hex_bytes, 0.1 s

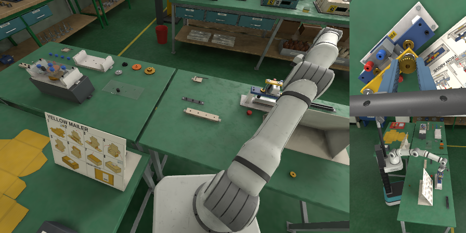R 628 538 634, 0 100 0, 54 0 -84, 25. Base. Head -2 53. Camera 764, 0 80 60, 100 0 0

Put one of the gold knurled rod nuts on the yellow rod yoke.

7FF801819800800800FFF800800800800800
